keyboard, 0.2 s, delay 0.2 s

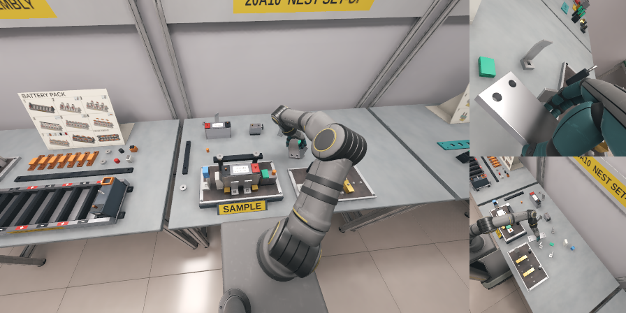R 297 595 521, 0 100 0, 99 0 -13, 44, tips 13 11 105, 17 68 106, 4 68 105. Base. Head -6 53. Camera 691, 0 80 61, 100 0 0

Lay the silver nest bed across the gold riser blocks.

> d17 r8 s19 e8 x15
